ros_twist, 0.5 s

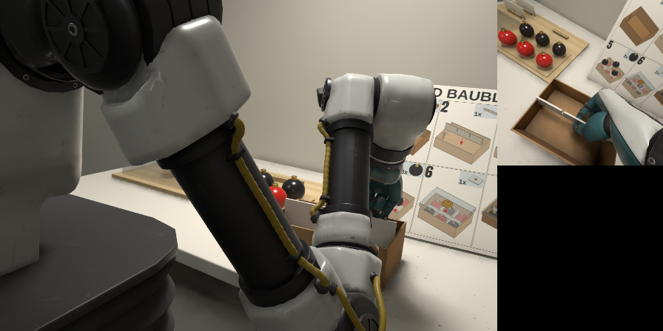R 436 -232 55, -24 29 -93, 97 5 -24, 0, tips 15 39 124, 17 54 124, 6 44 66, -10 41 59, -21 40 54. Base. Camera -223 -422 315, 85 47 -25, 49 -87 5

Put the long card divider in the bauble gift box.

twist: {linear: {x: 0.002, y: 0.000, z: -0.013}, angular: {x: 0.02, y: 0.02, z: 0.02}}
gripper: {position: 0.000}
thumb: {thumb_x: 0.000, thumb_y: 0.000, thumb_z: 0.000}
index: {index_x: 0.000, index_y: 0.000, index_z: 0.000}
middle: {middle_x: 0.000, middle_y: 0.000, middle_z: 0.000}
ring: {ring_x: 0.000, ring_y: 0.000, ring_z: 0.000}
little: {little_x: 0.000, little_y: 0.000, little_z: 0.000}
cmd_vel: {linear: {x: 0.000, y: 0.000}, angular: {z: 0.000}}
